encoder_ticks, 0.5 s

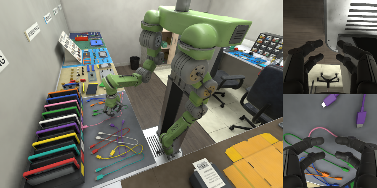R joints -31 -30 75 68 59 -150 59, 389 -26 855, 2 -5 -100, 84 54 -1, 21, tips 18 -18 131, 18 19 131, -18 18 131, -18 -18 131. L joints 0 -46 24 58 164 61 -106, 18 198 462, -27 0 -96, 0 -100 0, 30, tips 18 23 147, 18 -23 147, -18 -23 147, -18 23 147. Torso joints 673. Base. Camera 443 578 1495, -29 -72 -63, -94 35 4
1695,1708,2900,2820,2714,343,2718,21,18,-18,131,18,19,131,-18,18,131,-18,-18,131,2044,1529,2323,2705,3912,2737,844,30,18,23,147,18,-23,147,-18,-23,147,-18,23,147,673,0,0,2048

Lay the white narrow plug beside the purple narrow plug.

1622,2063,2708,2635,2656,425,2497,21,18,-18,131,18,18,131,-18,18,131,-18,-19,131,2044,1530,2323,2705,3912,2737,843,30,18,23,146,18,-23,147,-18,-23,147,-18,23,147,673,0,0,2048
